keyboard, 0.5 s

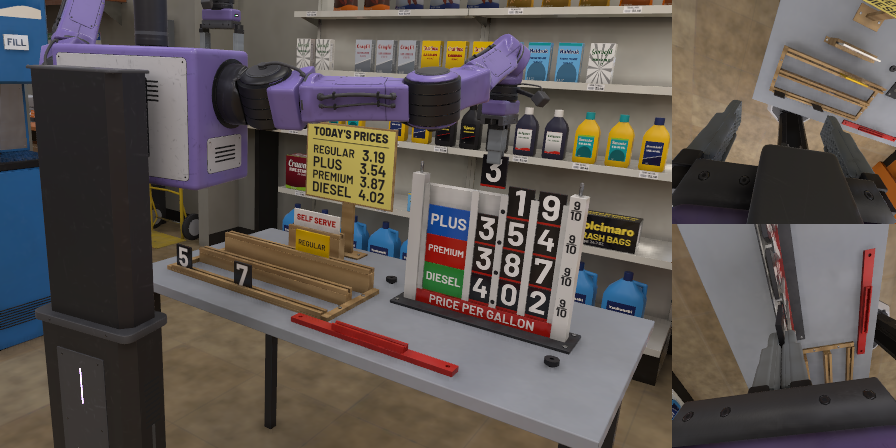R 352 182 1278, 0 100 0, -57 0 -82, 5. L -312 -5 1688, 0 100 0, 91 0 -42, 94. Base. Camera 558, 1 26 97, 100 -4 0

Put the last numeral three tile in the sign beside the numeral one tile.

R> f18
